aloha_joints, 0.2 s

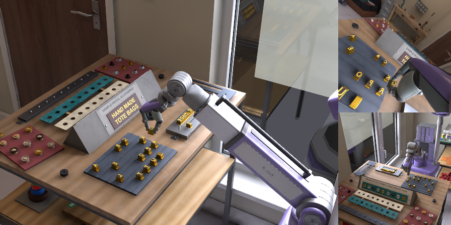R joints -10 125 120 -5 -91 8, 634 101 80, -5 1 -100, 100 0 -5, 0, tips 15 34 122, 16 62 122, 7 32 72, -8 28 66, -17 31 57. Torso joints 289. Base. Camera -86 1203 1021, 42 -72 -55, -86 -51 1
[-0.172, 2.188, 0.120, -0.091, -1.596, 0.145, 0.00, 0.015, 0.034, 0.122, 0.016, 0.062, 0.122, 0.007, 0.032, 0.072, -0.008, 0.028, 0.066, -0.017, 0.031, 0.057, 0.289, 0.000, 0.000, 0.000]

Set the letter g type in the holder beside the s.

[-0.075, 2.208, 0.109, -0.039, -1.646, 0.063, 0.00, 0.017, 0.046, 0.117, 0.018, 0.050, 0.119, 0.007, 0.032, 0.071, -0.008, 0.028, 0.064, -0.016, 0.031, 0.058, 0.289, 0.000, 0.000, 0.000]
